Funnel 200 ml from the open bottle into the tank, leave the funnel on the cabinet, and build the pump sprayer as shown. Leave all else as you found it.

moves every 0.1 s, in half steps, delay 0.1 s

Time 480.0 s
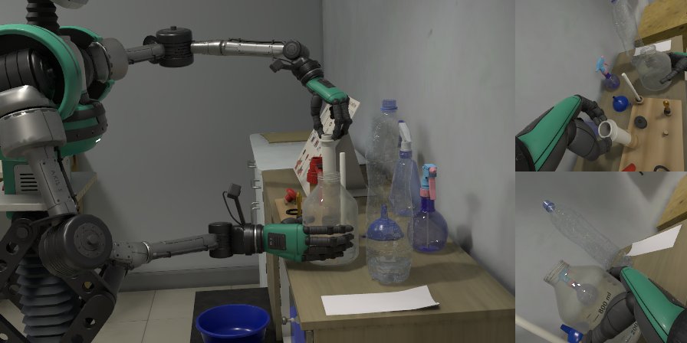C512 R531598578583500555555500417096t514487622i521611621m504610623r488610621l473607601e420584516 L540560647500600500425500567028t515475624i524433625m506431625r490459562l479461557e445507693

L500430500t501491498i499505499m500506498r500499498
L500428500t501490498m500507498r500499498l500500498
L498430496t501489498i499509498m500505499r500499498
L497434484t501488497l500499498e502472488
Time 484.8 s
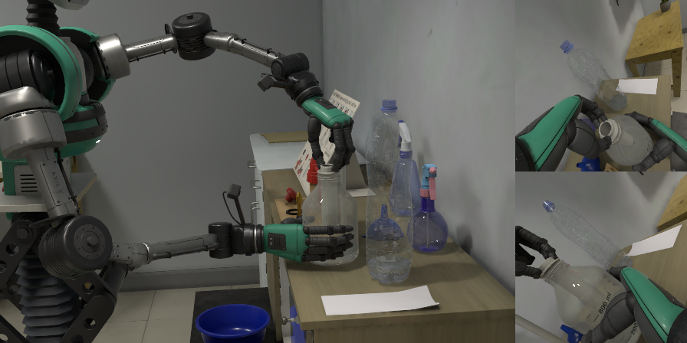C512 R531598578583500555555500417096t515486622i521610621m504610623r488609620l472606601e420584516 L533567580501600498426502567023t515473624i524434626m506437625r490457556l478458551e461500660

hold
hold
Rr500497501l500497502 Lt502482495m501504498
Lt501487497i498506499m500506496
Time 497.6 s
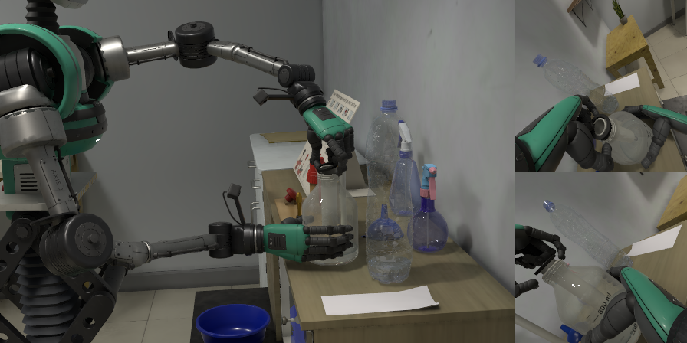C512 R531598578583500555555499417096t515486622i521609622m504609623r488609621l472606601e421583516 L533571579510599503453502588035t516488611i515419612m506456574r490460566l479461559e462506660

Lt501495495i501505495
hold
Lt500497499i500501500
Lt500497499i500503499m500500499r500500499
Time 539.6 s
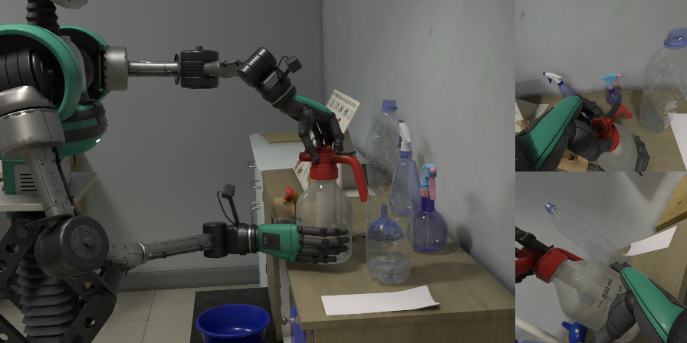C512 R528598579583500555555500417096t515467609i521627610m504627611r487628608l470624584e419584515 L531562578516595473414500449032t516476624i522430625m504429625r487438620l472433609e463520656

Rl500499501 L500506502500500500500
hold
Rl500499501
Rl500501499
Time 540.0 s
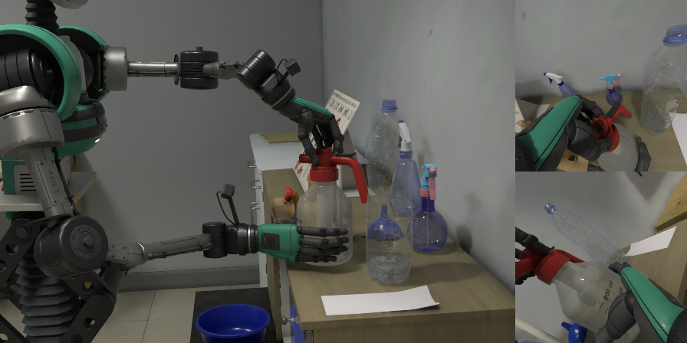C512 R528598579583500555555500417096t515467609i521627610m504627611r487628608l470622587e419584515 L531563578517595474414501449032t517477624i522430625m504429624r488438620l472433609e463521656

L498504502
hold
L500504502
hold
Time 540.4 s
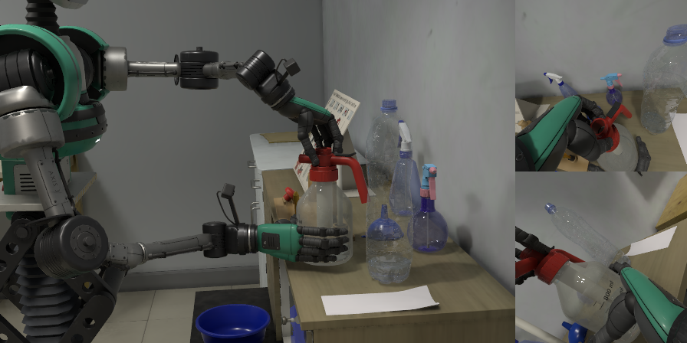C512 R528598579583500555555500417096t515467609i521627610m504627611r487628608l470623586e419584515 L531563579517595474414501449032t517477624i522430625m504429624r488438620l472433609e463521656

R502500498t500503503i500496503m500496503r500495503l501497504 L500504500
R506500494t500505504i500494504m500495504r500494505l501495505 L500504494504500502500i498522492m501513496r500501500
R512500490i500495504m500495504r500494504 L500506486508500502500
R516500487i500496504m500495504r500496503l501496504 L503506482508500502500
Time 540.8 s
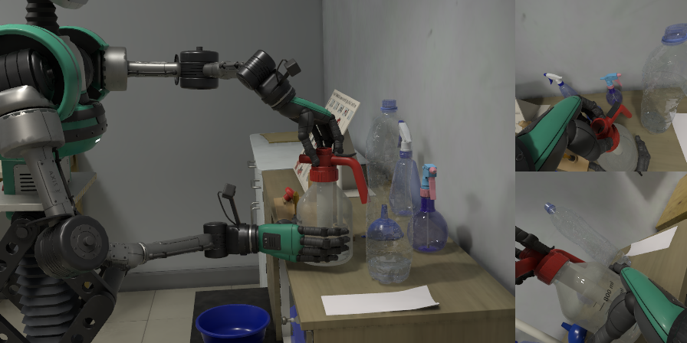C512 R529598579583500555555500417096t515469611i521624612m504624613r487624610l471620589e419584515 L531563578517595475414502449032t517477624i522430625m504429624r488438620l472433609e463521655

R514500486t500500501i500499502m500499501r500497502l501497503 L503504484508500502500t503472491i499516496m500509498
R510498490t500502501i500499500m500499500r500497503l501497503 L500504490t500491498i500505499m500503499
Lt499501500i501500500m500499500r500499500l500499500
Rt501506503i500496502m500497502r500495503l500496504 Lt499501500i500499500m500498500r500498500l500498500
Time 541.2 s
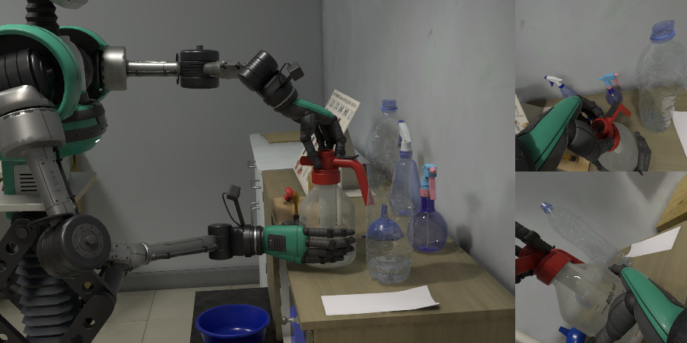C512 R531598577583500555555500417096t514472614i521621615m504621616r487620614l472616594e420583514 L531563575516597480414504449034t518478624i522429625m504429624r488439620l472433609e464520649

Rm500497502r500495503 Lt499501500i500498500m500498500r500497500l500497500
Rm500497502 Lt499502499i500498500m500497500r500496500l500497500
Rt501504502i500497501m500497501r500497502l500499500 Lt498507499i500495500m500494500r500490501l500492500
Rt501504502i500498501m500497501 Lt498512500i499488500m500487501r500486502l500487500
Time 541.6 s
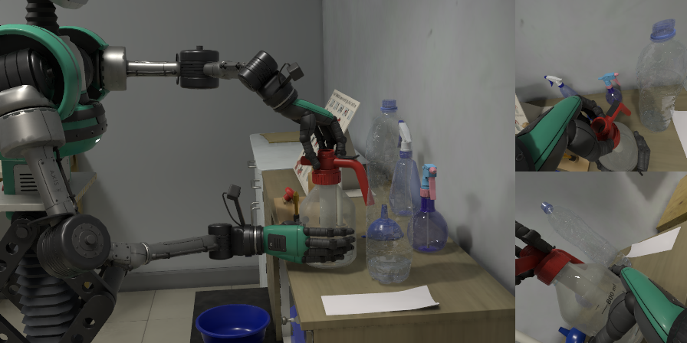C512 R531598576583500555555500417096t515475615i520617617m504618618r487614617l472613596e420583514 L531563575516597480414503449039t518480624i522426625m504425624r488435620l472430609e464520649

Rt500504502i500498502m500498502r500498501 Lt498511500i499484499m500483501r500485502l501485500
Rt500497499i501503499m500503499r500506496l500504497 Li499491500m500491501r500487501
Rt498495498l500504497 Lt499502500i500499500m500499500
Rr500506496 Lm500505500l500499500
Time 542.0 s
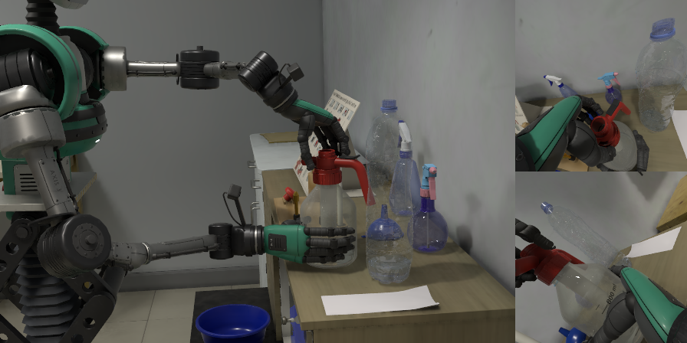C512 R532598576583500555555500417096t515477617i521617617m504617618r487616617l472614594e420583514 L531564575515597480414503449065t516491624i521412625m504411625r487418622l473414609e464520649

Rt499497498 Li500503500
Rt501499499 Lr500499500
hold
hold
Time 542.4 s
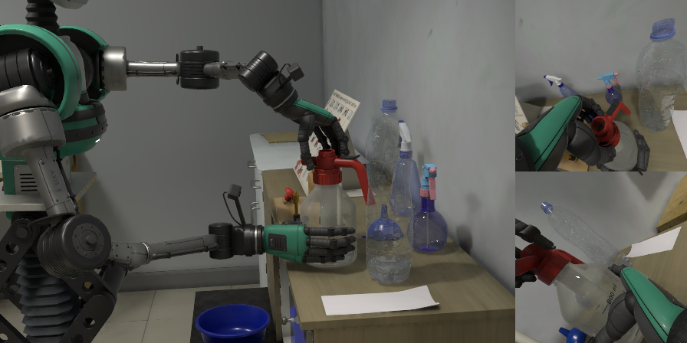C512 R532598577583500555555500417096t514473614i521619616m504619617r487620614l472616593e420583514 L531564575515597480414503449061t515491624i521416625m504415625r487416622l473413609e464520650

Rt500500499i500497502m500497502r500496502l500498502
Ri500491506m500491506r500491506l500493506
Rt500503501i500499500m500499500r500495503l500495504
Rt502506503i500499499
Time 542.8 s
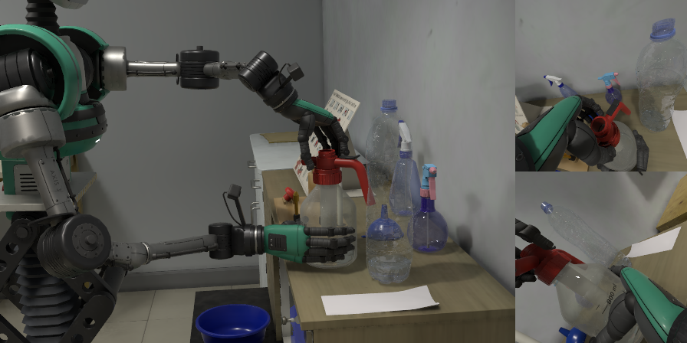C512 R532598576583500555555500417096t513473614i521615619m504614621r487614617l472612597e420583514 L531564575515597480414503449061t515491624i521416625m504415625r487415622l473413609e464520650

Rt502506504i500502498
Rt501507504i500498502m500499501r500498502l500498502
L500498500500498500500
R498500504 L500498500504492504500
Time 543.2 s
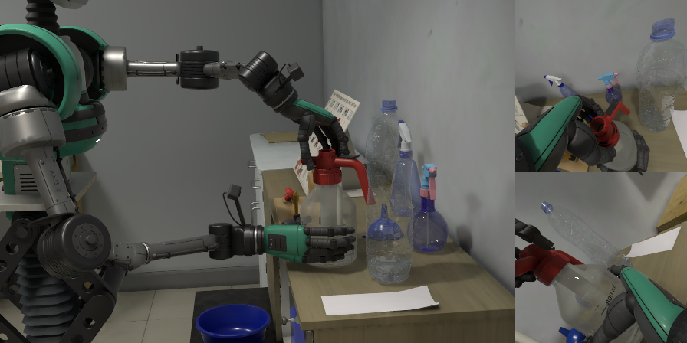C512 R532598577583500555555500417096t515480618i521615619m504617619r487613618l472610598e420583514 L531564575515597480414503449061t515491624i521416625m504415625r487415622l473413609e464520650

R496500506t500504501i500497501m500497501r500497501l500497502 L500498502506484506500
R494500508t500503501i500497501m500497501 L500500502508482508500
R494500506t500503501m500498501l500498501 L500500504508482508500
Ri500498501m500499501 L500498504510482510500
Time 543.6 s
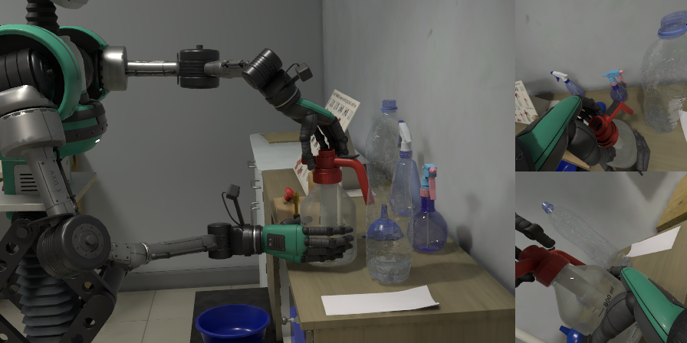C512 R531598577583500555555500417096t515484619i521612620m504613620r487610620l472607600e420583515 L531564576512598485419501441061t515491624i521416625m504415625r487415622l473413609e465519645

Rt500504501i500497501m500499501 L500498504510480508500
Rt500505502i499496502m500498501 L498498502508482508500
R498498500t500506502i499495502m500498501r500498501 L498500502508482508500
Rt499507502i499494502m500498501 L500498504508482508500
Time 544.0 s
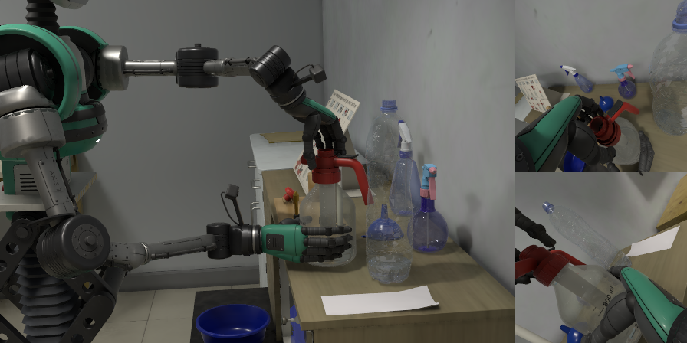C512 R530598578583500555555500417096t515485620i521612620m504612621r487610620l472607600e420583515 L531564577507599492428500430061t515491624i521416625m504415625r487415622l473413609e464518637

Rt500509502i500492503m500497501r500497501 L500498504508480508500
R500500500t500509502i500492503m500496501r500496501 L500498504508482508500
Rt500510502i500491503l500499501 L500500502508484508500
Rt499511502m500496501
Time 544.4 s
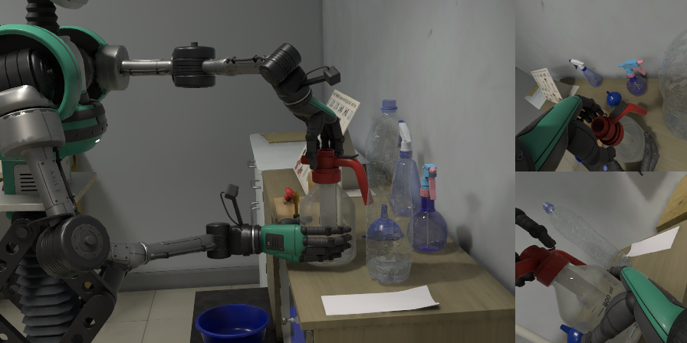C512 R530598578583500555555500417096t516486621i521611621m504611622r487610620l472607600e419584515 L530563578502600498438499421061t515491624i521416625m504415625r487415622l473413609e463517629

Rt499512502i500490503m500496501
Rt499514503l500498501
hold
Rt499516503i500490504m500495501
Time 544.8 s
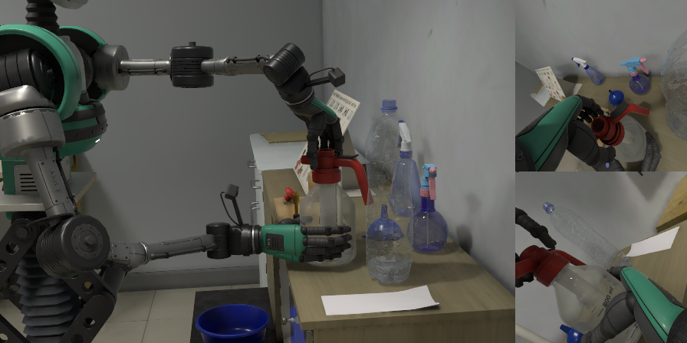C512 R530598578583500555555500417096t515486621i521610621m504611622r487610620l472607601e419584515 L530563578500600499440499420061t515491624i521416625m504415625r487415622l473413609e463517626

Rt499518503i500489504r500496501l499500500
hold
Rt499520503i500487504m500494501 L504502500
L508502498t500496500i500504500m500503500r500503500l500503500
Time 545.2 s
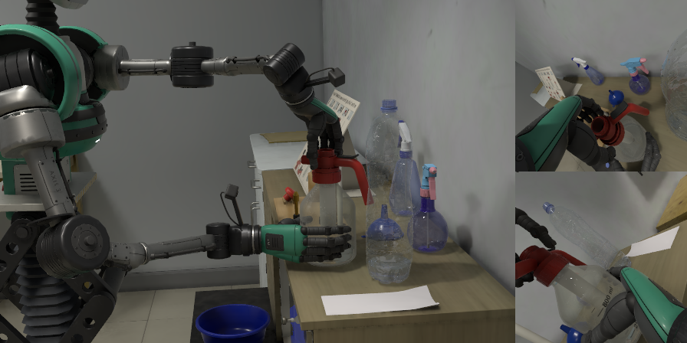C512 R530598578583500555555500417096t515487622i521611621m504610622r487610620l472607600e419584515 L530563578500600499440499420061t515491624i521416625m504415625r487415622l473413609e463517626

Rt499519503l501499501 L506502498t500494500i500505500m500505500r500505500l500504500
Li500505500m500505500r500505500l500504500
Rt499518503 Lt500495500i500505500m500505500r500505500l500504500
Rt498517503i500488504l501496502 Lt500496500i500505500m500505500r500505500l500504500
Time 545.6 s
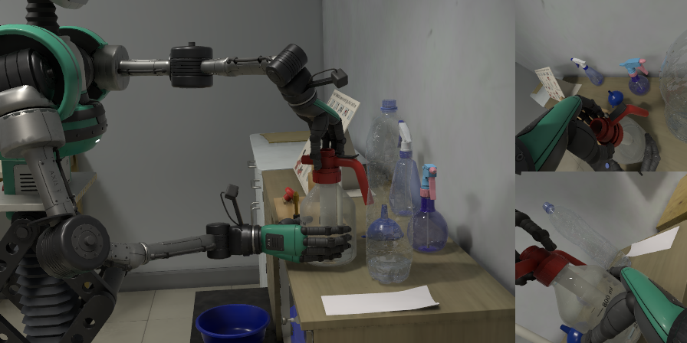C512 R530598578583500555555500417096t516487622i521611621m504610622r487610620l472607600e419584515 L532564578500600499440499420051t515486624i521421625m504420625r487420622l473418609e462517625

Rt498516502m500495501 Lt500496500i500505500m500505500r500505500
Rt498515502i500489503 Lt500496500i500505500m500505500r500505500l500504500
Rt498514502l500499500 Lt500496500i500505500m500505500r500505500l500504500
Rl499500500 Lt500496500i500505500m500505500r500505500
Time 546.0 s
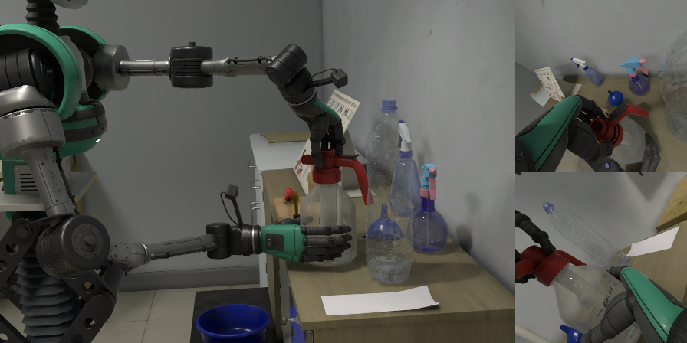C512 R530598578583500555555500417096t516487622i521611621m504611622r487610620l472606601e419584515 L532564578500600499440500420041t515482624i521426625m504426625r487426622l473422609e462517625

Lt500496500i500502500m500505500r500505500l500504500
Rt498515502i500488504m500494501r501495502l500499501 Lt500492499i500504499m500503499r500504500l500506500
Lt502476494i499512497m500507498
Lt504462486i499520494m500511496
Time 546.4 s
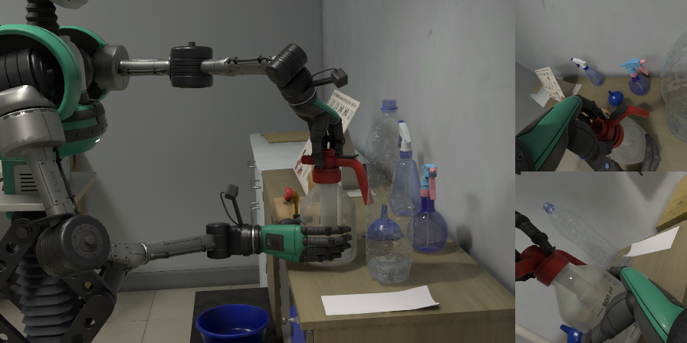C512 R530598578583500555555500417096t516487622i521611621m504611622r488610620l472607600e419584515 L532564578500600499440500420037t515480624i521428625m504427626r487432622l472428609e462517625

Rr500493502 Lt504461484i499522493m501513495
Lt504461485i499524493m501516495r500502500l500502500
hold
Rt497513502 Lr500502500l500502500
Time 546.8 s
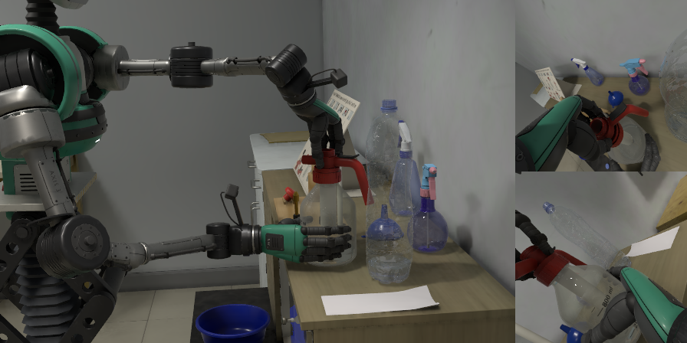C512 R530598578583500555555500417096t516487622i521611621m504611622r487610620l472607600e419584515 L531564578501600500440500420035t515477624i521428625m504426626r488433622l472431609e462517625

Lm501517494
hold
L500502500
L500506500
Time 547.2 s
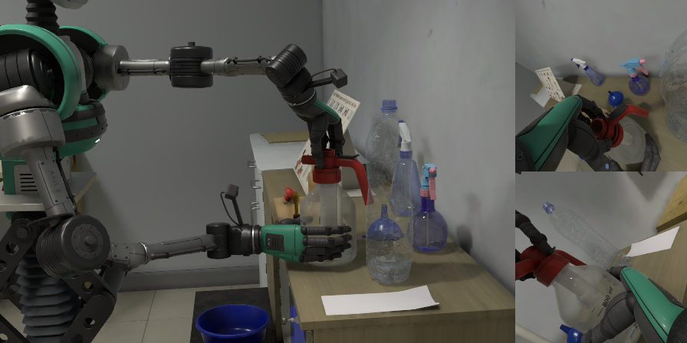C512 R530598578583500555555500417096t515487622i521611621m504611622r487610620l472607601e419584515 L531564578500600500440500420035t515477624i521428625m504426626r488434622l472432610e462517624

L500510500500506500500
L500510500500516502500e505498520
L500510500500526502500
L500510500498532502500
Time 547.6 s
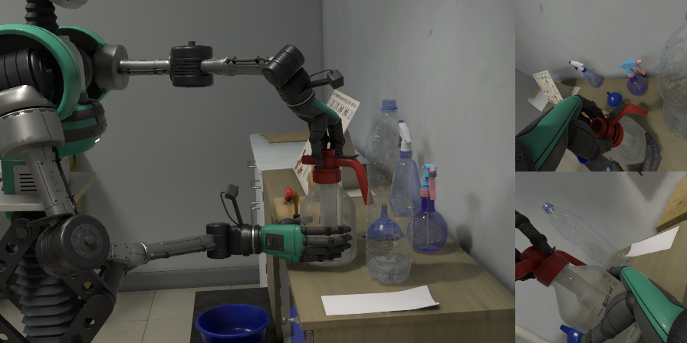C512 R530598578583500555555500417096t515487622i521611621m504611622r487610620l472607601e420583515 L531564578501600500436501423035t516477624i521428625m503426626r488434622l472432610e463517626

L500510498498534502500
L500510498498536502500
Rt498512502l501498501 L500510496498536502500t497462484i500526492m502515495
L498510494498536502500t495463485
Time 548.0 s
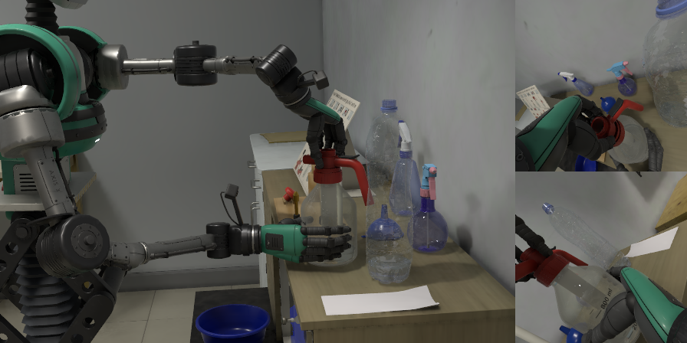C512 R530598577584500554554500416096t515488622i521610621m504611622r487610620l472606601e419584515 L531564578501600500419501441034t523476624i520427625m502427626r488434622l472432610e464517634

L498510494498536502500t492463485
L496512494498538502500
L496512494498538502500t488465485e503500536
R502500506500496500500 L494510494498536502500
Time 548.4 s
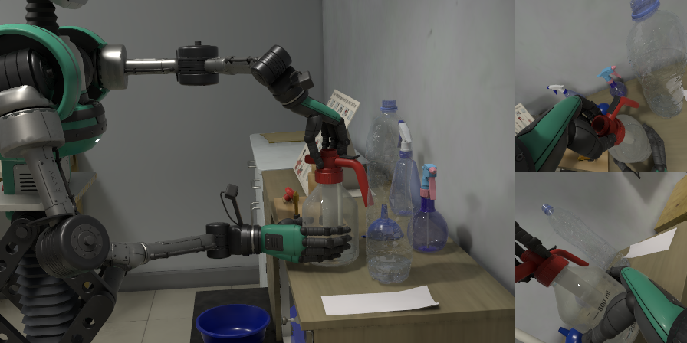C512 R530598577585500553553500415096t515488622i521610621m504611622r487610620l473605601e419584515 L532564578501600500408501460032t527474623i519425625m501428626r488434622l472432610e465517642

L494510492498534504500t484466485i502528492m504515494
Rt499510501m500493502r500492502l499500500 L494510492498524504500t482467485i502528492
Rl499501499
hold
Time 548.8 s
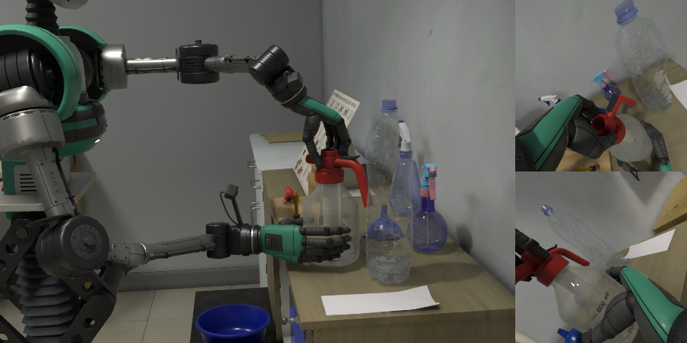C512 R530598577585500552552499415096t515489622i521611621m504611622r487610620l473605601e419584516 L532564578501600501404502473032t528473623i518424625m501428625r488434622l472432610e465517646

hold
L496512494498514504500
L496512496498520504500
L494514496498522504500
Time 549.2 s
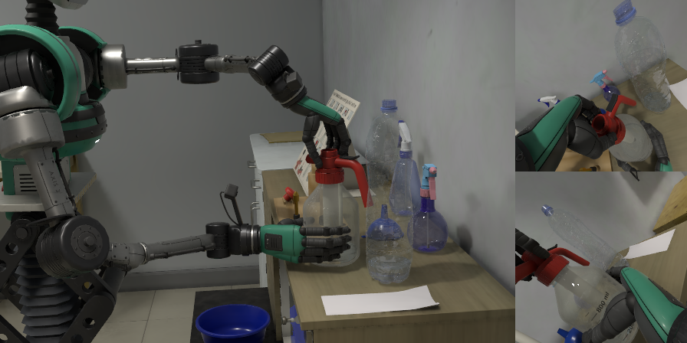C512 R530598577585500552552499415096t515490622i521611621m504612622r487611620l472606600e419584516 L532564578502600501403502475032t528473623i518424625m501428625r488434622l472432610e465517647

R502498508 L494514496498522504500
L494514494498522504500
L494514494498524504500
L494516496498524504500
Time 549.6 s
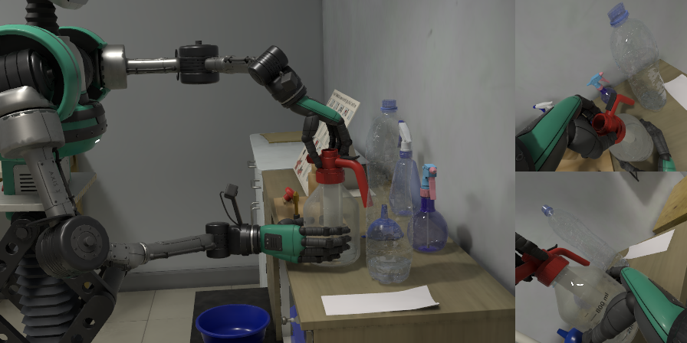C512 R530598576585500552552499415096t515490622i521611621m504612622r487611619l472606600e419584516 L532564579502600501401502484031t529472623i518423625m501428625r488434622l472432610e464517650

L494516496498524504500
hold
L494516494498512506500t481467485i503529492
Rt500510502i499486505m500491502r501491503
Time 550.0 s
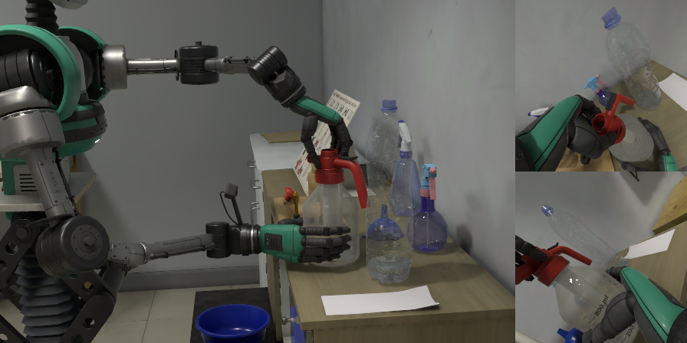C512 R530598577585500552552499415096t515489622i521611621m504611622r487611619l472606600e419584516 L532564579502600500400502492031t528472623i518423625m501428625r488434622l472432610e464517652

hold
hold
L494516496
Rt500510502i500491503m500494502r500494502
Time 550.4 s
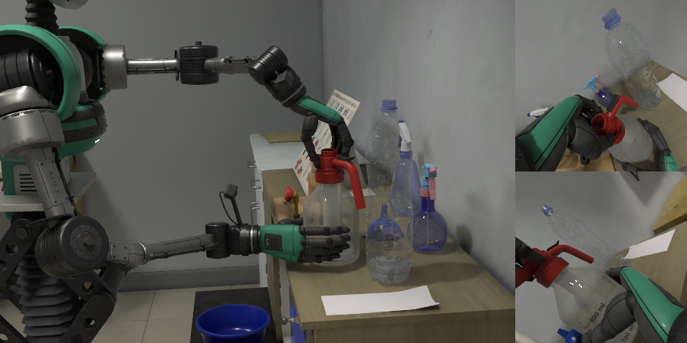C512 R530598576585500552552499415096t515488622i521609622m504609623r488608621l472606600e419584515 L532564579502600500400502492033t524472623i522423626m502426626r488434622l472432610e464518652

Rt500503501i500497501m500498501r500498501
R504500510t500499500i500501500m500501500r500501500
Rt500498499i500501499m500501499r500501499l500502499
Rt500498498i500501499m500501498r500502499l500503498 Lt488467485m504518494
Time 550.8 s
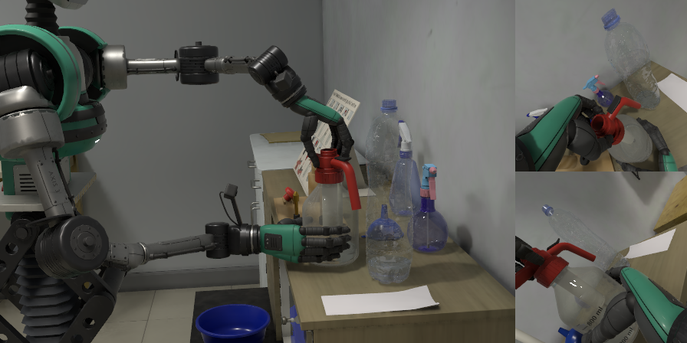C512 R530598577585500553553499415096t515487622i521612621m504611623r488610620l472606600e419584515 L531564579502600500400502493034t517473623i524425626m503425626r488434622l472432610e464518653

Rt500498498i500501499m500502498r500502498l500503498 Lt493466486i497526493
Rt500498498i500502498m500503498r500503498l500503498 Lt498467487i496523494
Ri500501499m500502499
Lt506466487i495520494m500519494
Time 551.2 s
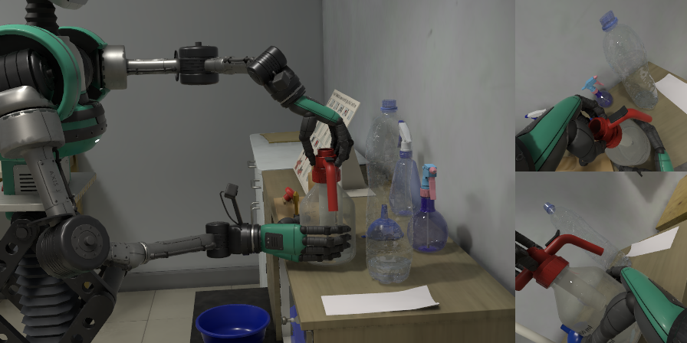C512 R530598578584500555555500416096t515483619i521613620m504613621r487613618l472610598e419584515 L531564578502600499400502495033t503474622i525430625m505424626r488434622l472432610e464518653

R506500500
R510500502 Lt509466488
R512500502 Lt510466487i496521493
R512502502t499501501 Lt512465487
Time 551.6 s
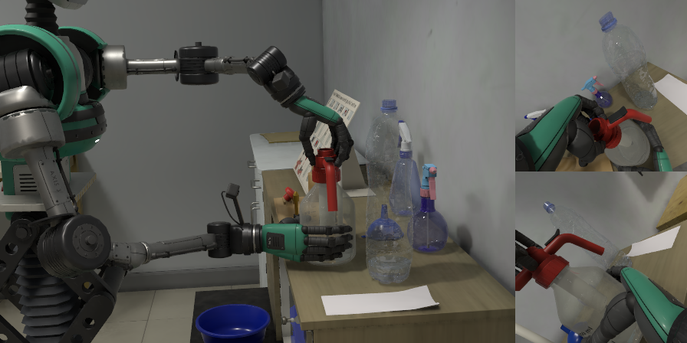C512 R531598578584500555555500416096t515482619i521613619m504614620r487613618l472611597e420584516 L531564578502600499400502495033t503475622i524429625m504424625r488434622l472432610e464518653

R510500500t499502501
Lt513465487i496522493
R508500498t499503501 Lt514465487
Rt500498500i500500501m500499502r500498502l500497503
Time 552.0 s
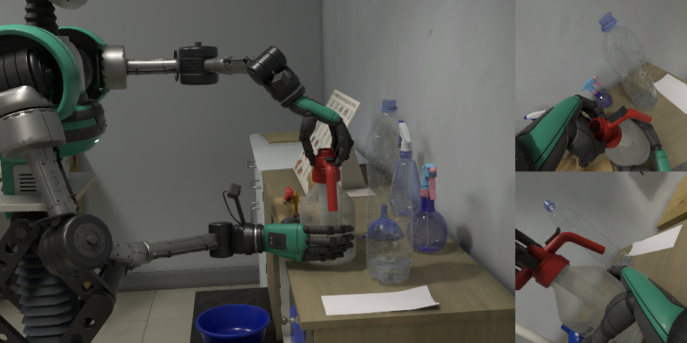C512 R531598579583500555555500417096t515482619i521613619m504614620r487613618l472611597e421584516 L531564578502600499400502496033t504475622i524429625m504424626r488434622l472432610e464518653

Rt500497499i500497502m500497503r500496503l500495504 Lt516464487
Rm500496503r500495503
Ri500494503m500494503r500495502l500497502 Lt517464486i496523493
hold
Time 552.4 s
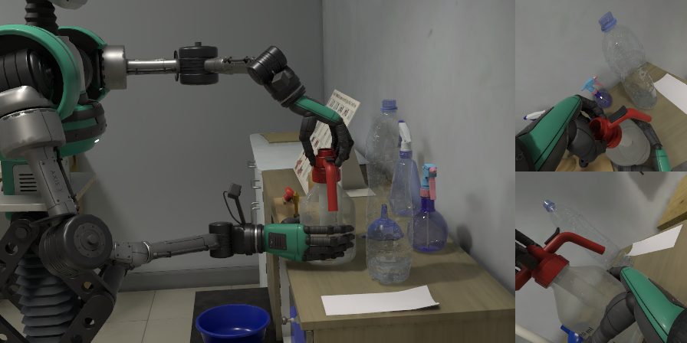C512 R532598579583500555555500417096t515479618i521611621m504611623r487609621l472607601e421584516 L531564578502600499400502496034t505475623i524429625m504424626r488434622l472432610e464518653

Ri500499501m500499500 Lt518463485
Rt500508503i500498501m500499500r500498500
Lt519463485i497524492
Rt500507502
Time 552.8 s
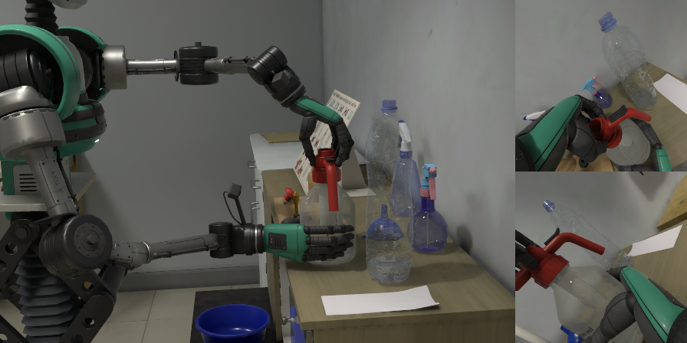C512 R532598578583500555555499417096t515481619i521611622m504608624r488606621l472606601e421584516 L531564578502600499400502497034t507475623i523428625m505424626r488434622l472432610e464518653

Rt500503501i500495501r500498501 Lt520463485m500519494
hold
Rt499503501r500497501 Lt521462484
Rt499505502m500499500
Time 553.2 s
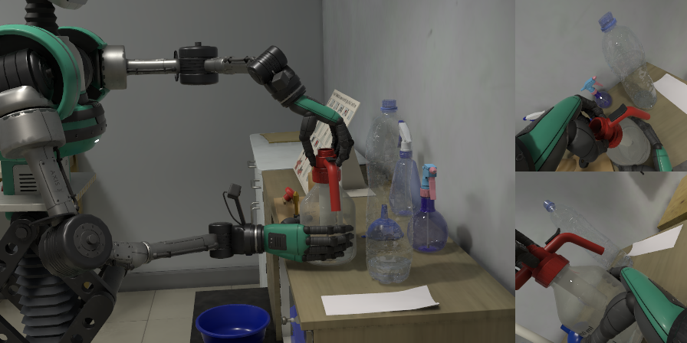C512 R531598578583500556556499417096t516482619i521609622m504607624r488606621l472606601e421584516 L531564578502600499400502497034t508475623i522428625m504425626r488434622l472432610e464518653

Rt498506502i500496502l500499501 L496518496502500504500t511463485i499527492
Rt498507502i500495502m500498500 L496516494502512504500t505464485m502516495
Rt497507501i500493502m500497500r500496501l500498501 L496516494500524504500t501465486i499527492m502515495
Rt496507501i500491503l501497502 L496516498500532504500
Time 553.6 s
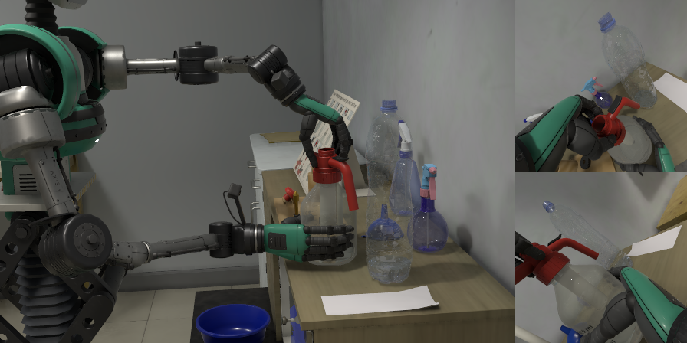C512 R532598578584500555555500416096t517484620i521611621m504608624r487606621l472607601e421584516 L531564579502600500400502501033t526475624i521426625m503428625r488434622l472432610e464518654

Rt495508502m500496501l501496502 L496516500500536506500t497465486i499528492e495504526
L496514500500538506500
Rt495510502i501491503r501495501l500498501 L496514500500538504500t495465486
Rt496512502i501490503m501495500l500501499 L496514500500538504500
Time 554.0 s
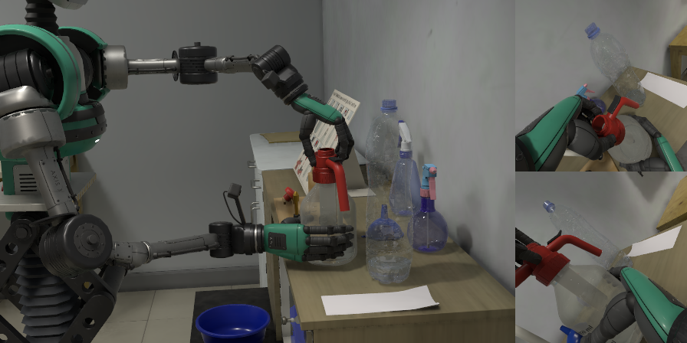C512 R532598578584500555555499416096t516484620i521610622m504607624r487606621l472604602e421584516 L531564579501600499403502526033t524475624i520425625m502428625r488434622l472432610e463518659

L496514500502538504500
Rt496513503i500488504m500494501r500493502 L498512502502538504500t497465486m503516494
L498512502500538504500
Rt497514503i499487504m500493502 L498512502500538504500
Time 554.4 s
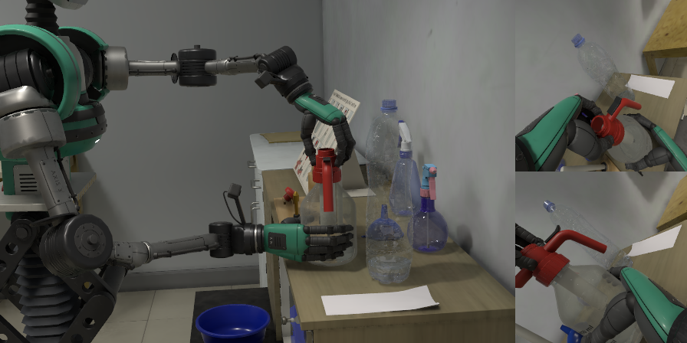C512 R532598579584500555555499416096t515485620i521609622m504608624r488607621l472606601e421584516 L531564580501600500413501550034t520474624i520425626m502426626r488434622l472432610e462520662

Rt497516503m500493501 L498510502502538504500t499466486
L500510504502536502500
Rt498518503i500486504m500492501 L500510504502530502500
L500510504502518502500e498500502
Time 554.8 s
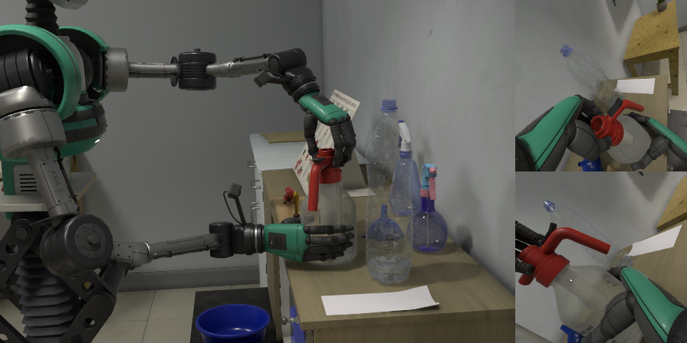C512 R532598579584500555555499416096t515485621i521609622m504607624r488607621l472606601e421584516 L532564580501600499429501570034t516474624i520425626m502425626r488434622l472432610e462522663

Rt498520503i500484504m500491501r500492502
Rt498521503
Rt498522503i499483504
Rt498523503m500490501 Lt501466486m503519493
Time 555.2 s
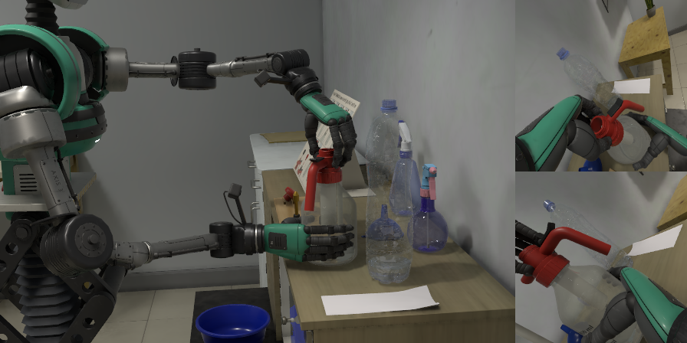C512 R532598579583500555555499417096t515485621i521608622m504607624r488607621l472606601e421584516 L532564580501600499432501574034t516474624i520425626m502425626r488434622l472432610e462522663

hold
Rt498524503i499482504m500489501r500491502l500499501 L498510504502502504500
Rt498525503i500481504 L498510504502512504500
Rt498527503 L498510504502524502500
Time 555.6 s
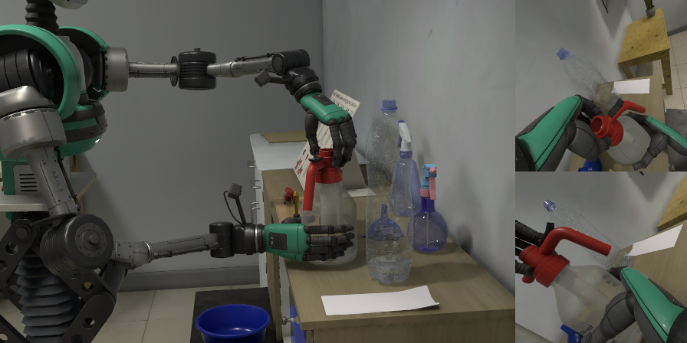C512 R532598579583500555555499417096t515485621i521608622m504607624r488607621l472606601e421584516 L532564580500600499433501574034t514474623i521425626m503424626r488434622l472432610e462522663

Rt499528504i500481505m500488502r501490502l500498501 L500510504502530502500
Rt498529504i499480505 L500510504504532502500
Rt499530504 L500510504504534502500
Rt499531504i499478505m500488501r500490502 L500510504502534502500
